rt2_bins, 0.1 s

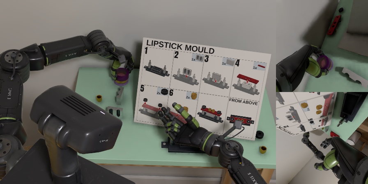R 431 -71 199, 3 82 57, 22 55 -80, 68, tips 15 5 124, 23 88 125, 6 88 125, -10 41 66, -21 39 60. L 650 225 42, -2 2 -100, -96 26 3, 50, tips 15 -14 125, 24 -78 125, 6 -79 125, -10 -43 56, -22 -42 50. Base. Camera -402 -402 1152, 63 33 -70, 48 -88 2

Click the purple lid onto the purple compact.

0 128 128 128 128 128 128 76 128 128 128 128 128 128 128 128 128 128 128 128 128 128 128 127 128 127 128 128 128 161 128 128 128 128 128 128 128 128 128 128 128 128 128 128 128 128 128 128
